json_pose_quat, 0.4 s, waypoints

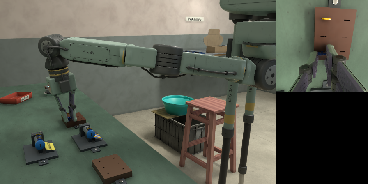R 724 -456 859, -13 4 -99, -95 27 13, 13. Camera 1151 275 1158, -71 -66 -25, -68 73 0
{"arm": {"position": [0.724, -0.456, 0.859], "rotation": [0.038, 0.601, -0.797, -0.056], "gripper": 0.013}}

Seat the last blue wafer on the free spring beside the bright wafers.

{"arm": {"position": [0.715, -0.454, 0.861], "rotation": [0.058, 0.595, -0.797, -0.090], "gripper": 0.000}}
